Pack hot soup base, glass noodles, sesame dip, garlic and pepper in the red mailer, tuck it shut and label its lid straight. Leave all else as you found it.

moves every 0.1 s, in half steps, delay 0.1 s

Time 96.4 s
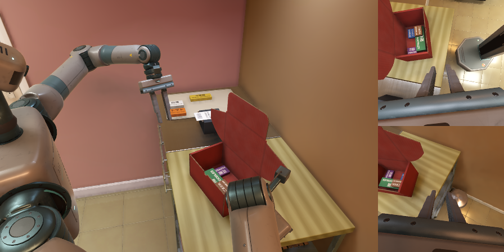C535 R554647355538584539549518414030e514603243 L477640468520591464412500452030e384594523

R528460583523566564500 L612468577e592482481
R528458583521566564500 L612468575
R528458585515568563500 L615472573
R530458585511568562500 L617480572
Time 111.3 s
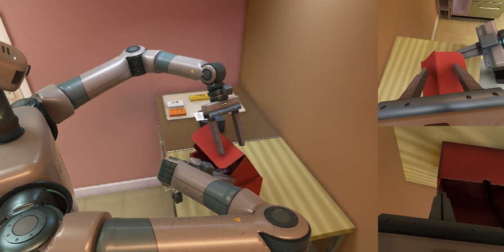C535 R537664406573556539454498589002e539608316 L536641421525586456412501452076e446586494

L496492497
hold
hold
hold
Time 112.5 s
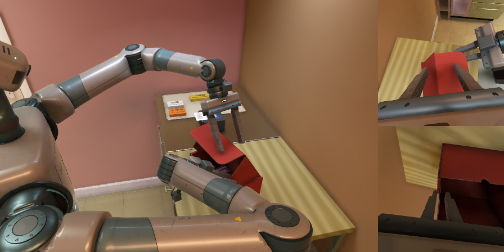C535 R535663405571560537455499589022e539607316 L536639421524587456412500452076e446585494

R492464440498498544500e496450374
R516474430507496548500e481468336
R540490435513494548500e472488320
R559508456515492549500
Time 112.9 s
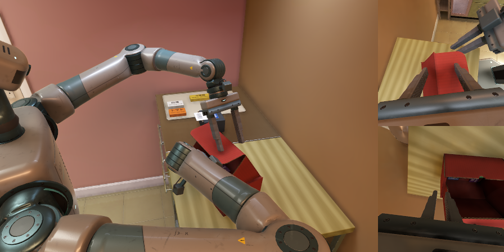C535 R534658396554575537455488588022e538599301 L536639421525586456412501452076e446585494

R573524486513488546500
R583542516512484546500
R590554537512482544500
R594558550512482544500
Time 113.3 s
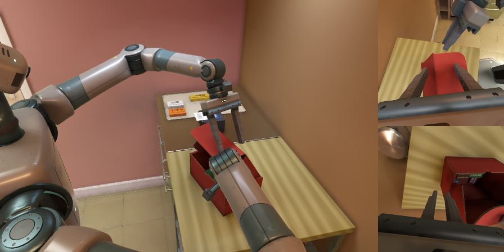C535 R546663394529584546454470584022e533601279 L536638420525587456412501452076e446585494

R595560552512482544500
R595562552512480544500
R592558550510480542500
R584554547511482538500
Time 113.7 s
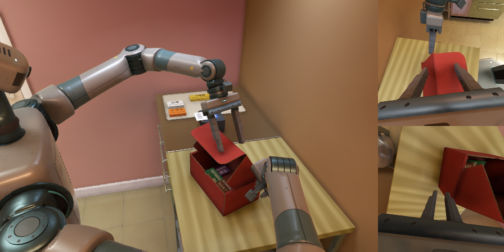C535 R562673402502585552456454577022e535608284 L536639421525587456412500452076e446585494

R574550545509484536535
R555548550508486531500
R540546560508486529500
R520542572506488525500
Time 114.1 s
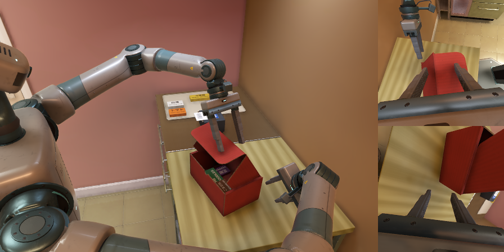C535 R575681409480581556460441570057e537618300 L536639421524587456412500452076e446585494

R485538589504492517500
R453534604501496508500
R431528611
R428524605
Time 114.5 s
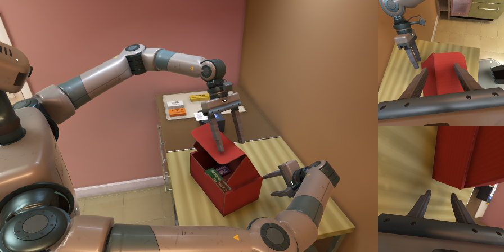C535 R574688423469576557463436567057e537625321 L536639421524587456412500452076e446585494

R438516580
R450512551500500500500e493506537
R461506521
R467502503
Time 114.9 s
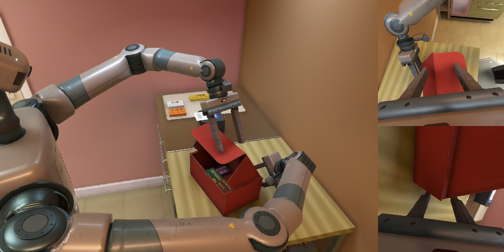C535 R565691436469577556463436567057e535627329 L536638421525586456412500452076e446585494

R477500495
hold
hold
hold
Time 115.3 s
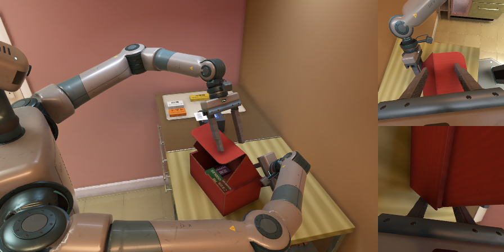C535 R562691436469577556463436567057e536626327 L536638421525587456412500452076e446585494

R496496499 L498502500
L498512502
L497526504
L501538506
L505542507
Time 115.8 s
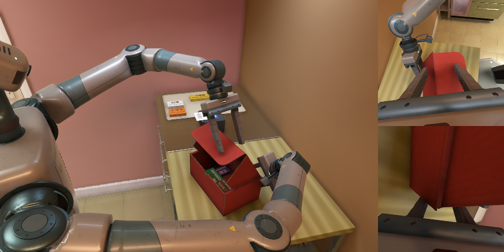C535 R561691436469577556463436567057e536626327 L536640421525586456412500452076e446586494

L511542510
L513542510
L515542510
L513542508
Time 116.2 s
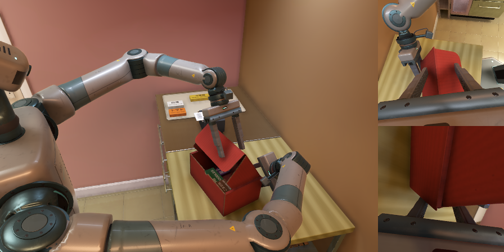C535 R561691436469577556463436567057e536626327 L537647422524586456412500452077e447590494

L509540505
L506536503
L500528500
L496528497500500500497
